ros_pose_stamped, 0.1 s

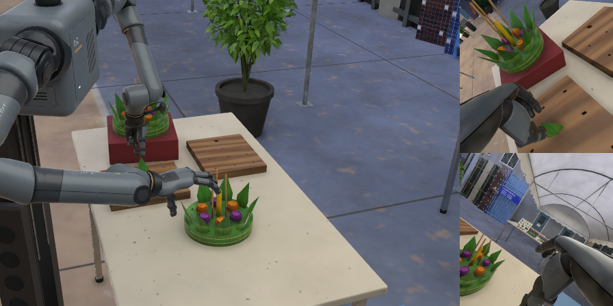R 417 -159 272, 37 35 -86, 76 42 50, 96, tips 17 -13 122, 29 106 123, 6 107 125, -18 107 121. L 185 350 125, 13 -32 -94, 36 -87 34, 26, tips 17 -25 124, 25 -68 125, 6 -68 124, -13 -40 67. Base. Camera 547 -1357 1038, -3 88 -47, 100 5 3
right_pose: {position: {x: 0.4170, y: -0.1593, z: 0.2723}, orientation: {x: 0.475, y: 0.840, z: 0.251, w: 0.080}}
right_gripper: {position: 0.0960}
right_thumb: {thumb_x: 0.0169, thumb_y: -0.0128, thumb_z: 0.1219}
right_index: {index_x: 0.0291, index_y: 0.1060, index_z: 0.1235}
right_middle: {middle_x: 0.0056, middle_y: 0.1071, middle_z: 0.1246}
right_ring: {ring_x: -0.0180, ring_y: 0.1069, ring_z: 0.1211}
left_pose: {position: {x: 0.1852, y: 0.3495, z: 0.1251}, orientation: {x: 0.966, y: 0.193, z: 0.034, w: 0.171}}
left_gripper: {position: 0.0264}
left_thumb: {thumb_x: 0.0169, thumb_y: -0.0251, thumb_z: 0.1237}
left_index: {index_x: 0.0254, index_y: -0.0680, index_z: 0.1246}
left_middle: {middle_x: 0.0056, middle_y: -0.0681, middle_z: 0.1242}
left_ring: {ring_x: -0.0131, ring_y: -0.0399, ring_z: 0.0668}
base: {forward: 0.0000, left: 0.0000, turn_left: 0.000}

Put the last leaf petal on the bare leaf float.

right_pose: {position: {x: 0.4174, y: -0.1593, z: 0.2722}, orientation: {x: 0.475, y: 0.840, z: 0.251, w: 0.080}}
right_thumb: {thumb_x: 0.0168, thumb_y: -0.0127, thumb_z: 0.1219}
right_index: {index_x: 0.0291, index_y: 0.1059, index_z: 0.1235}
right_middle: {middle_x: 0.0056, middle_y: 0.1070, middle_z: 0.1246}
right_ring: {ring_x: -0.0180, ring_y: 0.1068, ring_z: 0.1211}
left_pose: {position: {x: 0.1891, y: 0.3391, z: 0.0951}, orientation: {x: 0.965, y: 0.193, z: 0.034, w: 0.171}}
left_thumb: {thumb_x: 0.0170, thumb_y: -0.0251, thumb_z: 0.1236}
left_index: {index_x: 0.0253, index_y: -0.0680, index_z: 0.1246}
left_ring: {ring_x: -0.0132, ring_y: -0.0399, ring_z: 0.0669}
base: {forward: 0.0000, left: 0.0001, turn_left: 0.000}
